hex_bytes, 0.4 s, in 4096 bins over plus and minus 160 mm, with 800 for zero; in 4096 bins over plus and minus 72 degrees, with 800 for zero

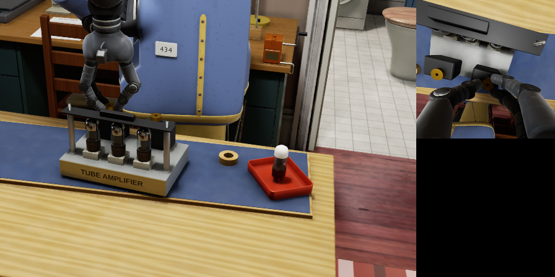R -198 575 1180, 1 100 0, -100 1 9, 15, tips 0 -18 175, 15 20 177, -15 19 177. Camera 725, 2 49 87, 100 -5 0

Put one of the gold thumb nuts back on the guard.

92F90E5167FC7FE579FFB8008147FE8007F2802800800800
